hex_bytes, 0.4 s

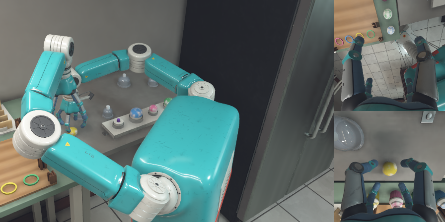R -289 978 1274, 0 100 0, -12 0 -99, 67, tips 0 -40 123, 40 0 123, 0 41 123, -40 0 123. L -254 722 1008, 0 100 0, 33 0 94, 126, tips 0 73 123, 73 0 123, 0 -73 123, -73 0 123. Base. Camera 1023, 5 57 82, 100 -10 0

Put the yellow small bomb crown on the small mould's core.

7F780787A8008008008B78008438007C88007FF8007CB80083E8007FF800800800800800800000800800800800800800800800800800800800800800800
